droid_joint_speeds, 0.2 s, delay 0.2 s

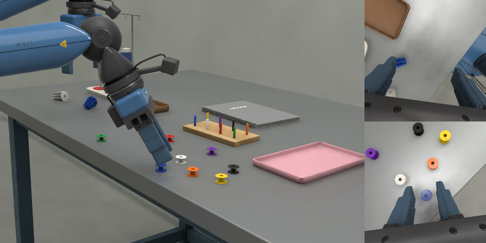R joints 14 -3 100 -8 -69 -164, 503 -346 35, 43 -23 -88, -48 -88 0, 37. L joints -18 18 95 0 -113 133, 514 78 126, 1 0 -100, -90 -43 -1, 94. Torso joints 777. Camera 87 -1111 323, 49 83 -26, 86 -51 2

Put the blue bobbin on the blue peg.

[0.00, 0.01, -0.07, 0.00, 0.06, 0.01, 1.00, 0.00, 0.00, 0.00, 0.00, 0.00, 0.00, 0.00, 0.000]
